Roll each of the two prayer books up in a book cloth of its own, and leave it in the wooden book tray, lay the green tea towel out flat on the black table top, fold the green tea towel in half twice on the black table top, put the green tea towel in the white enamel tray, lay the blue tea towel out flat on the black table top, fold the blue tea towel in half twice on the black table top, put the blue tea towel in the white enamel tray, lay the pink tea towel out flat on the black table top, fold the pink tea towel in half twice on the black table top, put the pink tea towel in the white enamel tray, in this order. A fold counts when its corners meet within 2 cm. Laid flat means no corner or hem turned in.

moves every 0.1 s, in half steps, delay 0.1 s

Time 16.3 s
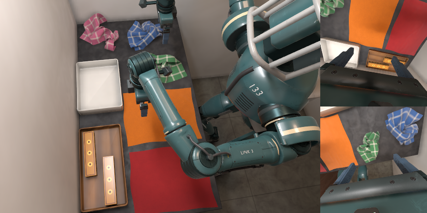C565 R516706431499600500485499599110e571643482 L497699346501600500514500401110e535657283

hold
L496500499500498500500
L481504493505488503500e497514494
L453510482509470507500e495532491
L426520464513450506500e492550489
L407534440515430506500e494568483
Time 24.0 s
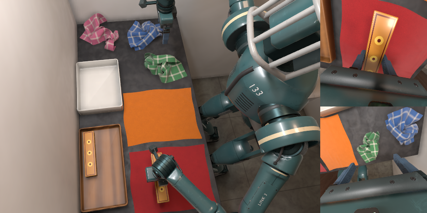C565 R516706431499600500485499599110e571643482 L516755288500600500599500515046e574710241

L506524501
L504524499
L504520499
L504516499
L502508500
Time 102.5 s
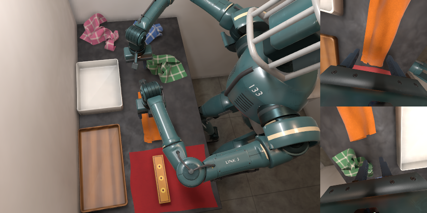C565 R492735405505600501401505485032e532673464 L507745352504600501599496515080e534691283

L516516530500500502500
L514516528499500504500
L514518528
L511520521
L508520513
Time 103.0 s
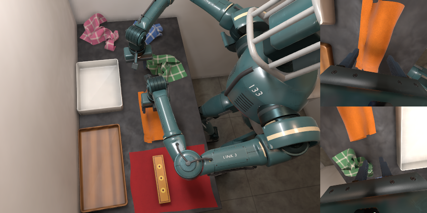C565 R492735405505600501401505485032e532673464 L511750360502600500599498515083e534694289

L503520508
L503522506
L503526504
L500528502
L500528502
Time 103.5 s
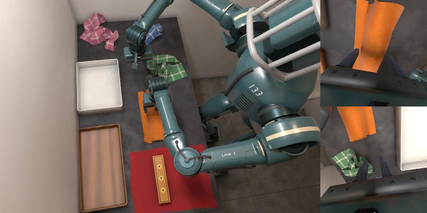C565 R492735405505600501401505485032e532673464 L512756362502600500599498515083e534697290

L502528502
L502526502
L500522500500500500497
L500516500
L500510500
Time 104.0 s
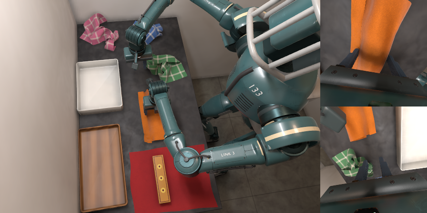C565 R492735405505600501401505485032e532673464 L512763362502600500599498515080e535700291

hold
L500502500
L500500500500500502490
L500500500500500500490
L500500500500500500490
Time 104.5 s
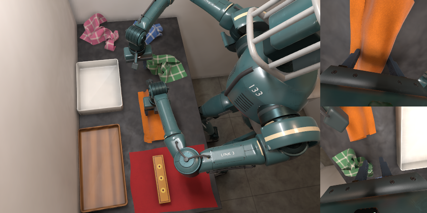C565 R492735405505600501401505485032e532673464 L512764362501600500599499515070e535700291

L500500500500500500490
L500500500500500500490
L500500500500500500490
L500500500500500500490
L500500500500500500490
